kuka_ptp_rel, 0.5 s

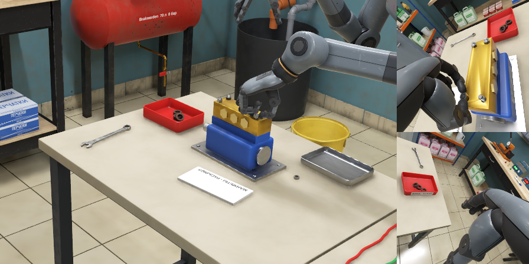R joints 9 10 -17 135 -1 -106 22, 480 -174 263, 0 0 -100, 100 0 0, 96, tips 17 -13 122, 29 106 123, 6 107 125, -18 107 121. L joints 0 68 -24 126 38 -54 37, 501 282 144, -2 -1 -100, -98 21 1, 3, tips 17 -31 108, 25 -59 109, 6 -43 74, -13 -40 67. Torso joints 739. Base. Camera 634 1745 787, 0 -90 -43, -100 -3 5

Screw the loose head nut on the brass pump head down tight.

R: PTP_REL {A1 0.06, A2 -0.01, A3 -0.15, A4 0.01, A5 -0.12, A6 -0.08, A7 0.08}
L: PTP_REL {A1 -0.09, A2 -3.94, A3 -0.81, A4 0.61, A5 -8.31, A6 -6.90, A7 10.45}
L: GRIP(0.0)
L: SET_thumb({thumb_x 1.3, thumb_y -6.6, thumb_z -3.1})
L: SET_index({index_x -0.1, index_y 8.5, index_z -4.0})
L: SET_middle({middle_x 0.0, middle_y 0.0, middle_z -2.6})
L: SET_ring({ring_x 0.1, ring_y 0.0, ring_z -2.9})
